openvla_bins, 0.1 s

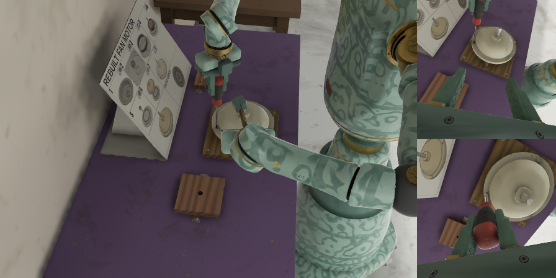R 23 -137 1325, -1 68 73, 86 -37 35, 26. L 80 -8 1143, -3 -12 99, 100 -3 3, 60. Base. Camera 1090, 0 -68 -73

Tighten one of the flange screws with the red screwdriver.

129 128 128 127 155 157 1 128 128 128 128 128 128 139 128 128 128
